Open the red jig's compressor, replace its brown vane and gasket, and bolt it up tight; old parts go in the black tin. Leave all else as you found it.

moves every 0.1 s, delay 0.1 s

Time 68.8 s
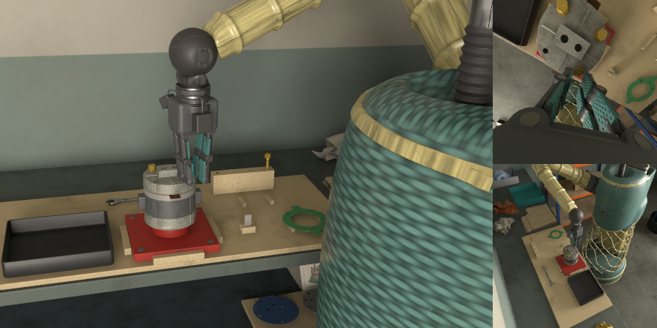C523 R475621515500600500591500542019e576518566

R490499498500554500500e488478480
R492499500500538500488
R501500500500494500500
R509500500500458500500
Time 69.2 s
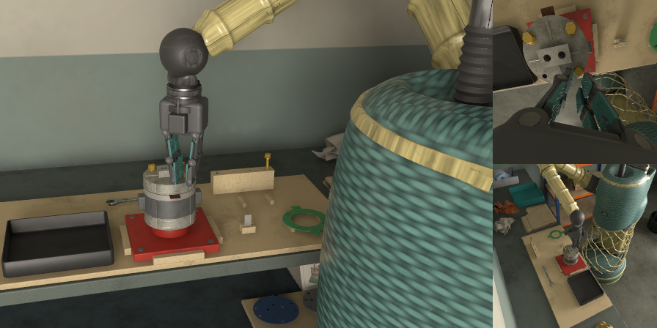C523 R472621515500600500599500483013e572509557

R512500502500446500500
R511500505500445500500
R509500506500446500500
R508500508501447500500
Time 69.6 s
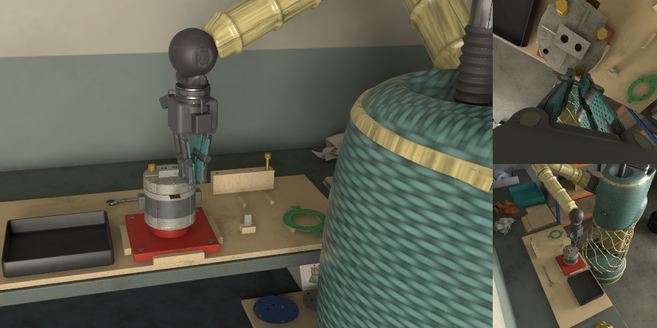C523 R476621516500600500581500558012e576518566

R506500509501449500500e511525517
R504500509501450500500
R502499510501450500500
R500499510501450500500
